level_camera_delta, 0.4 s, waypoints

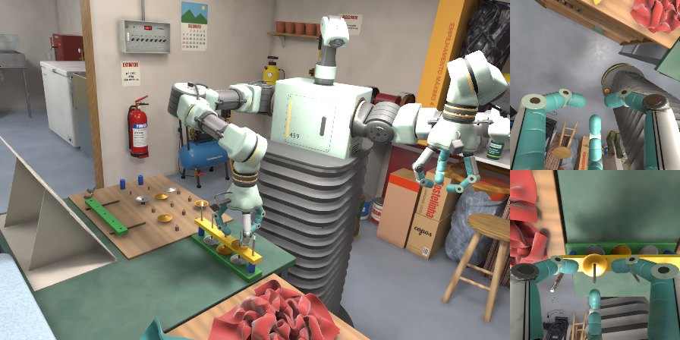R 2 495 802, 0 100 0, -23 0 97, 52, tips 0 -34 135, 30 17 136, -30 17 135. L 423 292 726, 0 100 0, -99 0 -11, 31, tips 0 23 132, 20 -12 133, -20 -12 133. Base. Camera 1410, 3 36 93, 100 -8 0

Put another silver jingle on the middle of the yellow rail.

R467438530500500500496t500501499i498499499m502499499 L500500500500500500501t500500500i500500500m500500500 B500500500
